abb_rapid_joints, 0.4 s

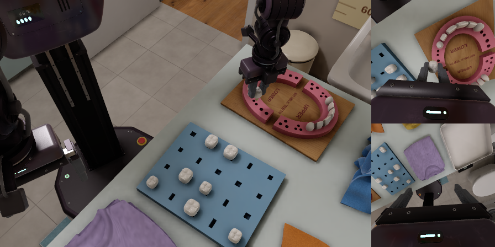R joints 133 21 -123 93 -74 39 155, 486 -133 332, 1 1 -100, 1 -100 -1, 110. L joints 100 88 -115 110 -76 -4 104, 349 417 108, 0 0 -100, 14 99 0, 23. Torso joints 791. Base. Camera 788 -42 831, -50 27 -82, 49 87 -1
T_ROB_R: MoveAbsJ [133.4,21.5,-123.0,93.3,-74.1,38.9,155.0], vmax, fine, tool0;
T_ROB_R: g_MoveTo 110.0;
T_ROB_L: MoveAbsJ [100.3,87.6,-115.3,109.8,-75.8,-3.9,103.5], vmax, fine, tool0;
T_ROB_L: g_MoveTo 22.9;
Set_torso [790.9];
Set_base [0.0,0.0,0.0];

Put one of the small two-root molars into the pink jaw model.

T_ROB_R: MoveAbsJ [133.3,21.4,-123.0,93.2,-74.0,38.9,155.0], vmax, fine, tool0;
T_ROB_L: MoveAbsJ [100.1,90.9,-114.9,109.5,-76.8,-4.2,103.2], vmax, fine, tool0;
T_ROB_L: g_MoveTo 0.0;
